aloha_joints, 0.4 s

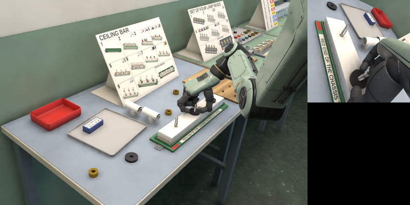R joints 58 22 72 37 -99 -95, 438 -355 40, 0 0 -100, 75 66 0, 22, tips 22 27 129, 23 84 130, 8 52 90, -13 48 80. Torso joints 729. Base. Camera 57 527 624, 47 -73 -50, -82 -57 7
[1.018, 0.384, 1.263, 0.648, -1.735, -1.664, 0.20, 0.022, 0.027, 0.129, 0.023, 0.084, 0.130, 0.008, 0.052, 0.090, -0.013, 0.048, 0.080, 0.729, 0.000, 0.000, 0.000]

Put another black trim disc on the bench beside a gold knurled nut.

[1.017, 0.382, 1.283, 0.645, -1.748, -1.651, 0.05, 0.023, 0.033, 0.127, 0.023, 0.077, 0.128, 0.008, 0.052, 0.083, -0.014, 0.049, 0.074, 0.729, 0.000, 0.000, 0.000]
